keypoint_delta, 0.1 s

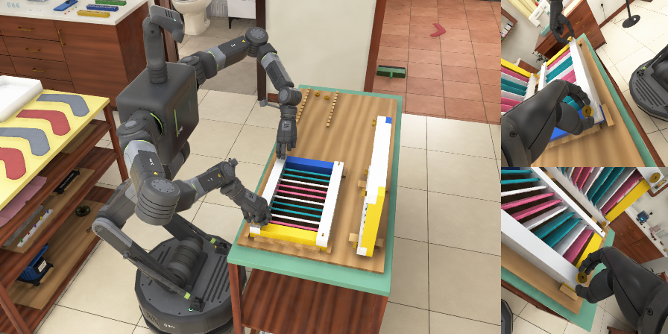R -13 1094 1078, 0 100 0, 98 0 -18, 27, tips 14 25 124, 24 66 125, 6 68 125, -11 43 56, -22 41 51. L 94 1093 1445, 0 100 1, 17 -1 99, 26, tips 16 -26 124, 25 -67 125, 7 -68 125, -10 -43 56, -22 -42 51. Base. Camera 1171, -2 63 78, 100 3 0

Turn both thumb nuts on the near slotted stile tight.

R499500498497500485506499517t501500500i500502500m500501500r500498504l500499504 L499500500485500503516499494t500501500i499499500m500500500r500503504l500501502 B500500500
